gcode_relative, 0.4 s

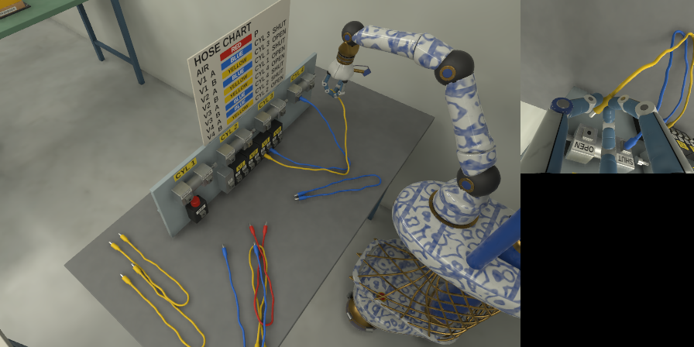R 617 -98 197, 10 0 -100, 1 100 0, 6, tips 0 -16 145, 5 7 144, -6 6 142. Base. Camera 183 897 1042, 38 -48 -79, -78 -62 0

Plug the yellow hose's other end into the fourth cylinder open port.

G91 G1 X25.5 Y8.6 Z7.8 A-0.9 B-0.8 C10.1 S5.4
M100 (thumb) 0.0 -2.4 1.7
M100 (index) 2.6 1.1 3.8
M100 (middle) -2.8 1.3 2.9
